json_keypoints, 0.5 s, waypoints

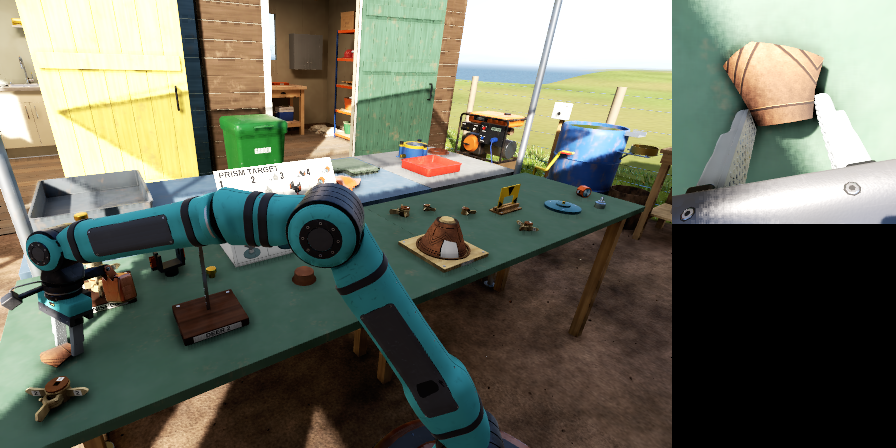R 750 543 15, -5 16 -98, 95 30 0, 48. Base. Camera -80 592 599, 63 -66 -41, -71 -70 3
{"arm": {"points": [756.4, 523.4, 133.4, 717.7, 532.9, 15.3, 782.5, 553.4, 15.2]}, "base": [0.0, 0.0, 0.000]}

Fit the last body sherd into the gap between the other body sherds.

{"arm": {"points": [755.5, 519.3, 186.3, 722.7, 528.9, 67.8, 776.2, 548.7, 68.3]}, "base": [0.0, -0.1, 0.000]}
